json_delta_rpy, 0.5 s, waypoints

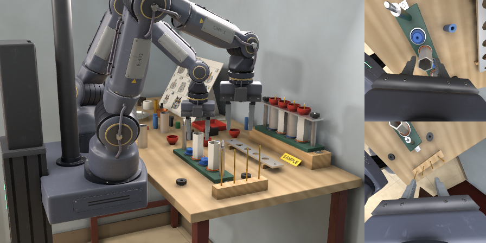R 391 -270 207, 0 0 -100, 88 -48 0, 49. L 401 14 96, 0 0 -100, 88 -48 0, 49. Base. Camera -245 -1334 549, 39 89 -26, 92 -40 0

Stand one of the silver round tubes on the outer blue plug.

{"right": {"position": {"x": -0.1, "y": 0.0, "z": -0.2}}, "left": {"position": {"x": 2.9, "y": 36.5, "z": 69.1}, "rotation": {"roll": 0.0, "pitch": 0.0, "yaw": 0.1}, "grip": 0.50}}
